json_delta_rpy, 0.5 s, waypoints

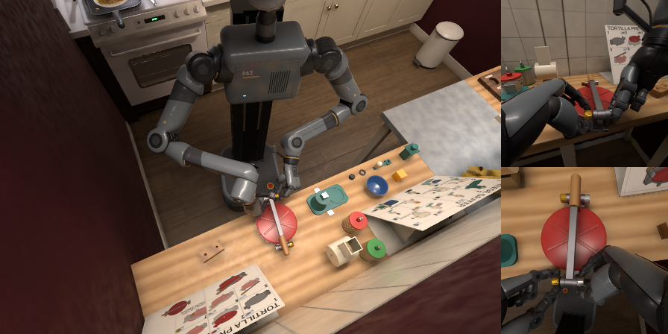R 460 -45 60, -58 50 -65, 66 -19 -73, 7, tips 16 32 124, 25 65 125, 6 45 65, -13 42 58. L 451 19 58, 35 -53 -78, -93 -33 -19, 7, tips 16 -30 123, 25 -63 126, 6 -45 64, -14 -42 56. Base. Camera 805 -192 1070, -44 11 -89, 16 99 4

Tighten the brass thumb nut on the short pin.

{"right": {"position": {"x": -3.9, "y": 0.6, "z": -2.0}, "rotation": {"roll": 5.4, "pitch": -42.8, "yaw": -2.0}, "grip": 0.14, "thumb": {"thumb_x": 0.0, "thumb_y": -4.3, "thumb_z": 0.0}, "index": {"index_x": 0.2, "index_y": 2.1, "index_z": 0.0}, "middle": {"middle_x": 0.0, "middle_y": -1.0, "middle_z": 3.9}, "ring": {"ring_x": 0.0, "ring_y": -1.0, "ring_z": 3.4}}, "left": {"position": {"x": 2.0, "y": -0.3, "z": 0.0}, "rotation": {"roll": -4.3, "pitch": 42.7, "yaw": -1.6}, "grip": 0.13, "thumb": {"thumb_x": 0.0, "thumb_y": 2.9, "thumb_z": 0.0}, "index": {"index_x": 0.1, "index_y": -4.0, "index_z": -0.5}, "middle": {"middle_x": 0.0, "middle_y": 0.5, "middle_z": 4.0}, "ring": {"ring_x": 0.0, "ring_y": 1.0, "ring_z": 3.5}}, "base": {"forward": 0.1, "left": 0.0, "turn_left": 0.0}}
